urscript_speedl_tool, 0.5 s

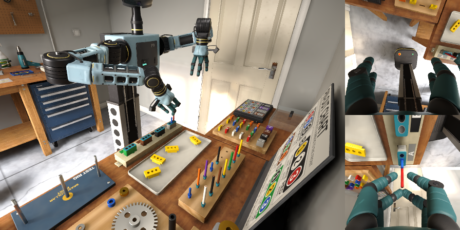R 3 357 758, 36 82 45, -77 0 63, 18, tips 19 -17 131, 19 17 131, -19 5 124, -19 -5 124. L 151 221 964, 0 100 0, -48 0 -88, 112, tips 19 66 131, 19 -66 131, -19 -66 131, -19 66 131. Base. Camera 482, 1 46 89, 100 -2 0

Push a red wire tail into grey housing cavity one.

speedl(in_tool([0.018, 0.001, 0.026, 0.00, 0.00, 0.00]), a=5) # right
rq_move(215) # right
set_thumb([0.000, 0.000, 0.000]) # right
set_index([0.000, 0.000, 0.000]) # right
set_middle([0.000, 0.000, 0.000]) # right
set_ring([0.000, 0.000, 0.000]) # right
speedl(in_tool([-0.001, -0.001, 0.000, 0.00, 0.00, 0.00]), a=5) # left
rq_move(0) # left
set_thumb([0.000, 0.000, 0.000]) # left
set_index([0.000, 0.000, 0.000]) # left
set_middle([0.000, 0.000, 0.000]) # left
set_ring([0.000, 0.000, 0.000]) # left
set_base([0.000, 0.000, 0.000])
